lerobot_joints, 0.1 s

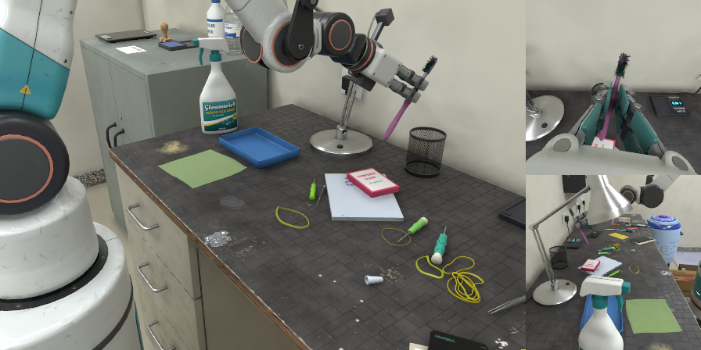R joints 3 22 140 -5 30 13, 756 -44 232, 87 -8 -49, -16 -98 -11, 15. Torso joints 19. Camera -2 -609 494, 51 73 -45, 82 -57 -1
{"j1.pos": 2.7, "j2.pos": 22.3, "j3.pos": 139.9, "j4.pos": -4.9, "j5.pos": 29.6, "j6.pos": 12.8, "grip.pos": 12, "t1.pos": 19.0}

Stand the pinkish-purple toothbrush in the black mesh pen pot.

{"j1.pos": 1.9, "j2.pos": 27.1, "j3.pos": 140.3, "j4.pos": -2.8, "j5.pos": 22.3, "j6.pos": 5.4, "grip.pos": 0, "t1.pos": 19.0}
